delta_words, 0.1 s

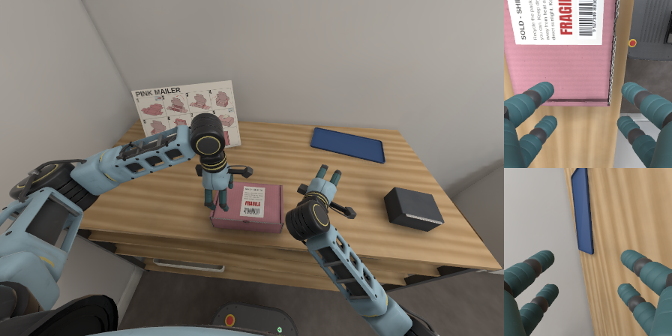R 226 431 332, 51 39 77, -21 92 -33, 59, tips 19 -38 131, 19 38 131, -19 38 131, -19 -38 131. L -88 441 287, 1 100 0, -9 0 -100, 60, tips 19 38 131, 19 -39 131, -19 -39 131, -19 37 131. Base. Head 8 48. Camera 1396, 0 74 67, 100 0 0

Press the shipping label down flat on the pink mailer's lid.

R right 0 tipaway 0 open 1t500500500i500500500m500500500r500500500 L left 63 up 23 near 10 tipleft 1 open 1t500500500i500500500m500500500r500500500 B500500500
